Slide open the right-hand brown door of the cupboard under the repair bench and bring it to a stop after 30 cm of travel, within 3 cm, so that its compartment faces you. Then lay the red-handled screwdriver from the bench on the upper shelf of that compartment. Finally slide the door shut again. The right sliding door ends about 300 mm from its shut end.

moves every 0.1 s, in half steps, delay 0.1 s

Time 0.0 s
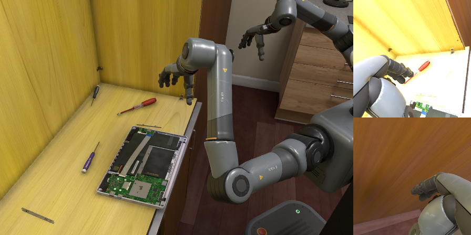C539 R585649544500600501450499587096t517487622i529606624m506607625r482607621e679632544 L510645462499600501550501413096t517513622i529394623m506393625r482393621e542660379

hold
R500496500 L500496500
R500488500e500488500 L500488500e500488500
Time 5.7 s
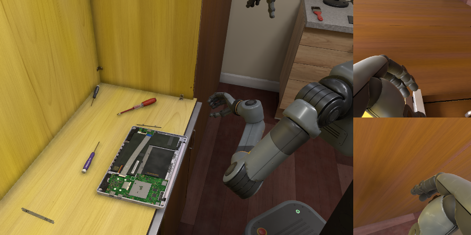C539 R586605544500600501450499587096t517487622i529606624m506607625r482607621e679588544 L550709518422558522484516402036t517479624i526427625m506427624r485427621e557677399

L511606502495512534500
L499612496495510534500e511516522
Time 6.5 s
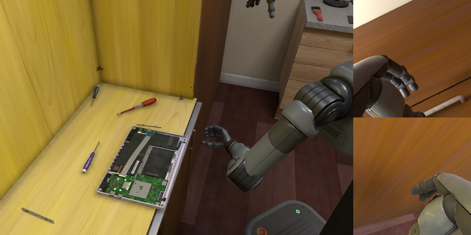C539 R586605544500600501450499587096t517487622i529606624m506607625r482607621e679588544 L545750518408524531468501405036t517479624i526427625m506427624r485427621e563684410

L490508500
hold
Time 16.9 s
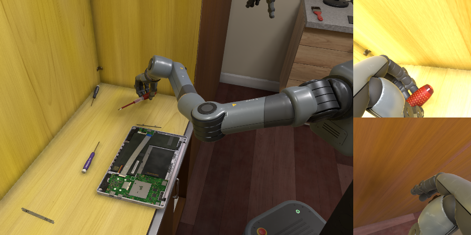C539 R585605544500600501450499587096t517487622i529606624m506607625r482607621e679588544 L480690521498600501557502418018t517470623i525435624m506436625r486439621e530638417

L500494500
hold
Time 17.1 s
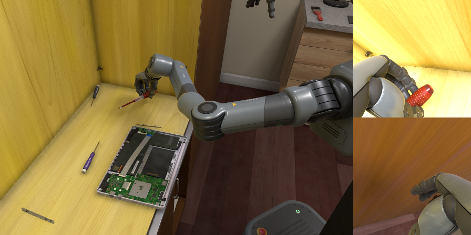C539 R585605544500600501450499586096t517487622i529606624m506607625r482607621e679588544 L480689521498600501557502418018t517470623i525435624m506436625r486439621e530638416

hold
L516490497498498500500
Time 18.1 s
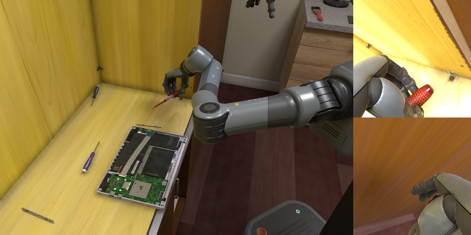C539 R585605544500600501450499587096t517487622i529606624m506607625r482607621e679588544 L515683514495599490573497432018t517470623i525435624m506436625r486439621e530634410

L607526484493482506500
L603536484493482508500
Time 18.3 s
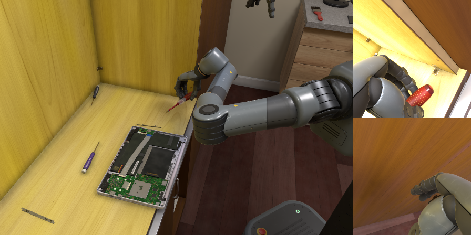C539 R585605544500600501450499587096t517487622i529606624m506607625r482607621e679588544 L527686512494599488578497437018t517470623i525435624m506436625r486439621e530638412

L599548485495484507500
L591562485498486509500
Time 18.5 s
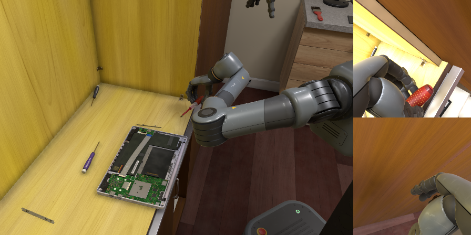C539 R585605544500600501450499587096t517487622i529606624m506607625r482607621e679588544 L538691510492599486582499443018t517470623i525435624m506436625r486439621e532644416

L578574484498486511500
L562586485501486512500e524560528
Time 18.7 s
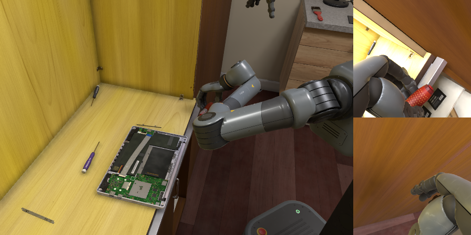C539 R585605544500600501450499587096t517487622i529606624m506607625r482607621e679588544 L546699509488598485585502447018t517470623i525435624m506436625r486439621e534652420

L549596488504488511500e527554521
L530602489506492509500e529550510
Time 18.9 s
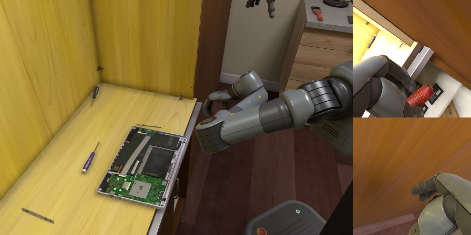C539 R585605544500600501450499586096t517487622i529606624m506607625r482607621e679588544 L551707508485598485587506450018t517470623i525435624m506436625r486439621e535655421

L512608489506492509500e527544502
L494608489506494509500e522536497
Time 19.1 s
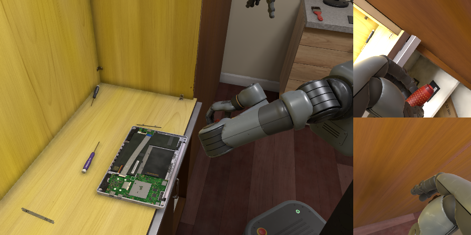C539 R585605544500600501450499587096t517487622i529606624m506607625r482607621e679588544 L553718507482598487588510453018t517470623i525435624m506436625r486439621e538660422

L479606490508496509500e519530494
L467602491510496508500e517524492
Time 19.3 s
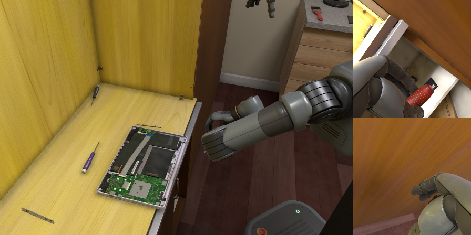C539 R585605544500600501450499587096t517487622i529606624m506607625r482607621e679588544 L552730506479597489588514456018t517470623i525435624m506436625r486439621e541664422

L457598491509498506500e515518493
L447594491509498504500e513516495
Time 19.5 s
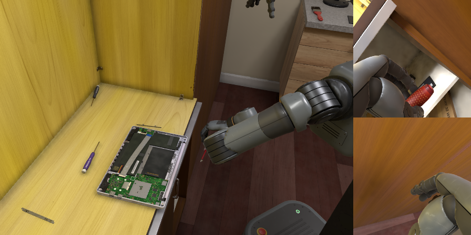C539 R585605544500600501450499586096t517487622i529606624m506607625r482607621e679588544 L546744504475597492588519457018t517470623i525435624m506436625r486439621e544668422

L439590492509498504500e512514498
L431584492511498502500e510512500
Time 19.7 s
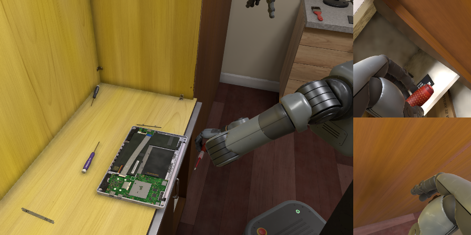C539 R585605544500600501450499586096t517487622i529606624m506607625r482607621e679588544 L542752504474596495588521459018t517470623i525435624m506436625r486439621e545669421

L425578491510498500500e511510502
L418574491510498500500e511512506
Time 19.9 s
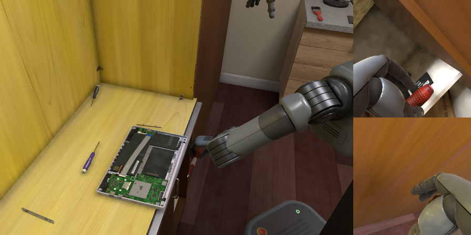C539 R585605544500600501450499586096t517487622i529606624m506607625r482607621e679588544 L532764503473596499589524460018t517470623i525435624m506436625r486439621e547672422

L416570491508500498500e511514512
L412564492507500496500e512514518
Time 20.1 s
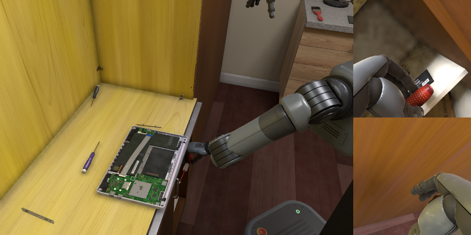C539 R585605544500600501450499587096t517487622i529606624m506607625r482607621e679588544 L525770502473596501589525461018t517470623i525435624m506436625r486439621e548672422

L409558493507498496500e518516525
L415554493507498496500e521518532
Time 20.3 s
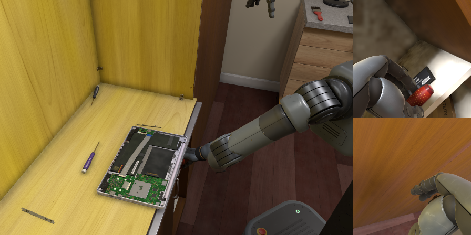C539 R585605544500600501450499587096t517487622i529606624m506607625r482607621e679588544 L516777501475597503589524461018t517470623i525435624m506436625r486439621e549674424

L426546497505498497500
L449530501
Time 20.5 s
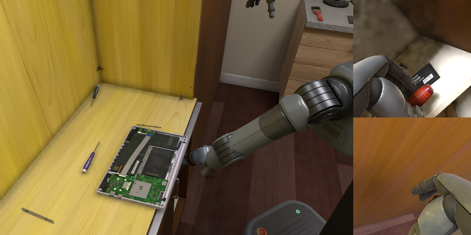C539 R585605544500600501450499586096t517487622i529606624m506607625r482607621e679588544 L507783500476597505590524462018t517470623i525435624m506436625r486439621e551676428

L471516500
L488508501502500500500
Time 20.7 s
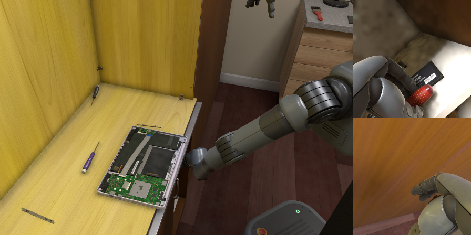C539 R585605544500600501450499587096t517487622i529606624m506607625r482607621e679588544 L503786500477597505590523463018t517470623i525435624m506436625r486439621e554678432

hold
L500498500
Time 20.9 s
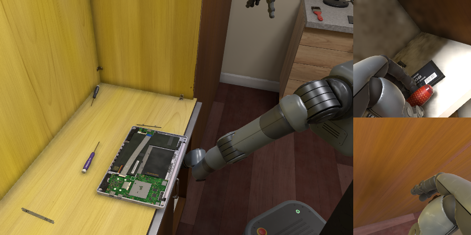C539 R585605544500600501450499587096t517487622i529606624m506607625r482607621e679588544 L502787500477597506590523463018t517470623i525435624m506436625r486439621e556679433

hold
hold
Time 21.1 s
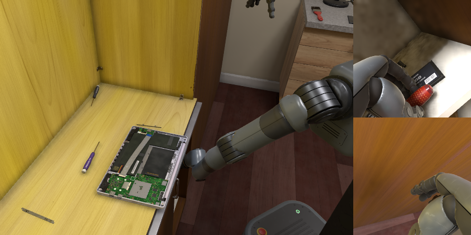C539 R585605544500600501450499587096t517487622i529606624m506607625r482607621e679588544 L502787500477597506590524463018t517470623i525435624m506436625r486439621e556679433

L500504500
L500508500t501483495m500507497r500504499
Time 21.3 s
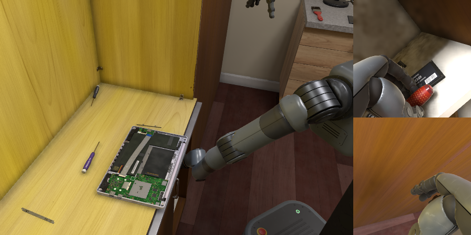C539 R585605544500600501450499587096t517487622i529606624m506607625r482607621e679588544 L501787500477597506590524463018t517470623i525435624m506436625r486439621e556679434

L500510500
L500510500
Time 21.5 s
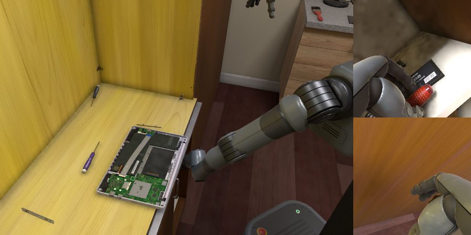C539 R585605544500600501450499587096t517487622i529606624m506607625r482607621e679588544 L501788500477597506590524463018t517470624i525435624m506436624r486440621e557680435

L500510500
L500510500
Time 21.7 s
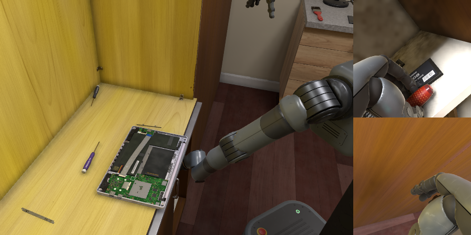C539 R585605544500600501450499587096t517487622i529606624m506607625r482607621e679588544 L501789500477597506590524463018t517470624i525435624m506437624r486440621e558680435

L500512502
L500500500
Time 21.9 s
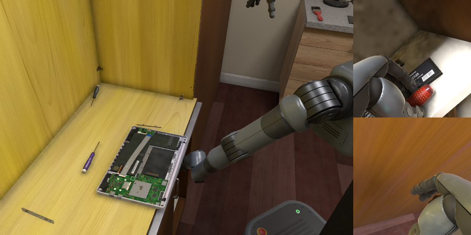C539 R586605543500600501450499586096t517487622i529606624m506607625r482607621e679588544 L501790501477597506590524463018t516471624i525435624m506437624r486440621e560681437

Lt502481494m500506498
hold
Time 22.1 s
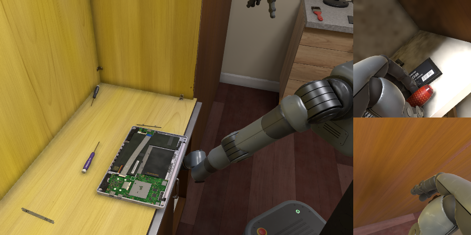C539 R586605544500600501450499587096t517487622i529606624m506607625r482607621e679588544 L502789500477597506590523463018t517471624i525435624m506437624r486440621e559681436

hold
hold
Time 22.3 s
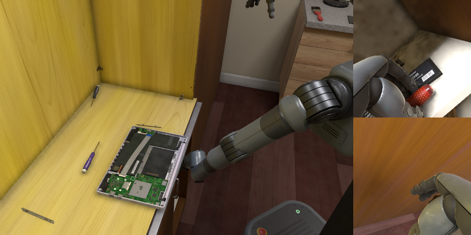C539 R585605544500600501450499587096t517487622i529606624m506607625r482607621e679588544 L501790500477597506590523463018t517470624i525435624m506436624r486440621e559681436

hold
L500498500t500491498i500504499m500503499r500502499
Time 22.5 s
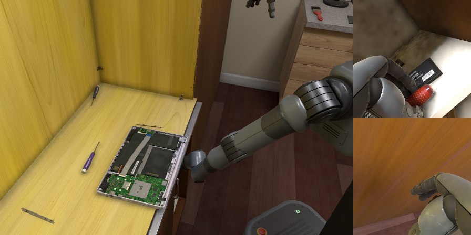C539 R586605544500600501450499587096t517487622i529606624m506607625r482607621e679588544 L501790500477597506590523463018t517470624i525435624m506436624r486440621e559681436

Lt501500500i500500501m500501500r500501500
L500496500t500501500i500499500m500499500r500499500
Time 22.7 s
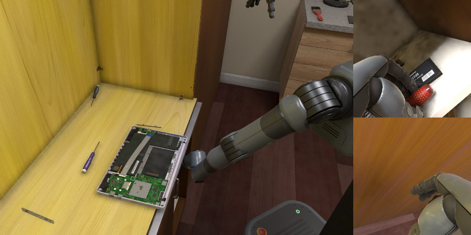C539 R585605544500600501450499587096t517487622i529606624m506607625r482607621e679588544 L501789500477597506590523463020t517471624i525434625m506436625r486440621e559681436

Lt500501500i500499500m500498500r500498500
L500496500t499501500i500498500m500497500r500497500
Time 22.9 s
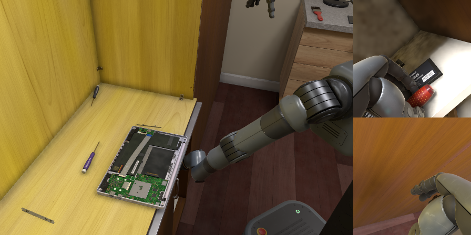C539 R585605544500600501450499587096t517487622i529606624m506607625r482607621e679588544 L501789500477597506590524463022t518473624i525434625m506436625r486439621e559681435

L502496500t500502500i500497500m500497500r500496500
L504492497t500507500i501494500m500494500r499491500
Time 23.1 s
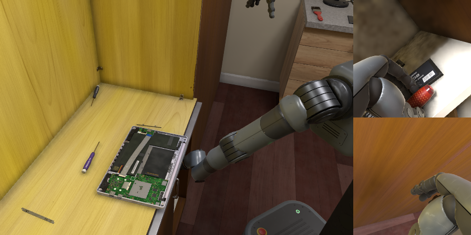C539 R585605544500600501450499587096t517487622i529606624m506607625r482607621e679588544 L501789500477597506590524463023t517473624i525433625m506434625r486438621e558681435

L507484494496502503500t500506500r499491500
L514476487492510510500t500504500i500498500
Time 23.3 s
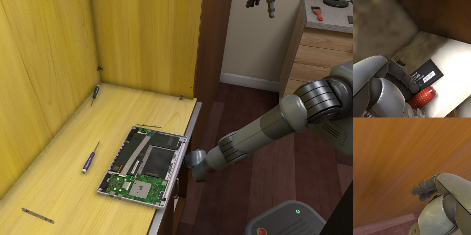C539 R585605544500600501450499587096t517487622i529606624m506607625r482607621e679588544 L502787500476597505589524462032t517478624i526428625m506430625r485431621e556679433

L522474479489516517500
L525480474486520521500
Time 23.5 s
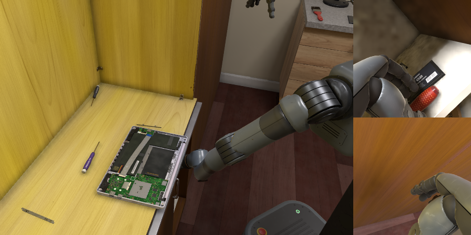C539 R585605544500600501450499586096t517487622i529606624m506607625r482607621e679588544 L504784498470596503585528456034t517479624i526428625m506428625r485428621e553677428

L525486474485522524500
L524492470485524524500
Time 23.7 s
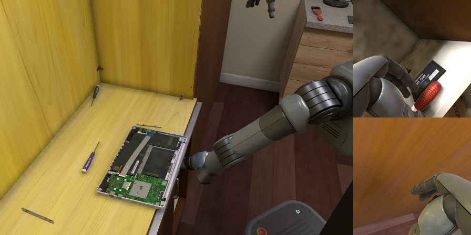C539 R585605544500600501450499586096t517487622i529606624m506607625r482607621e679588544 L506782496464593501581531450034t517479624i526429625m506428625r485428621e552677427

L522494471485524524500i500499500
L520492469483522524500
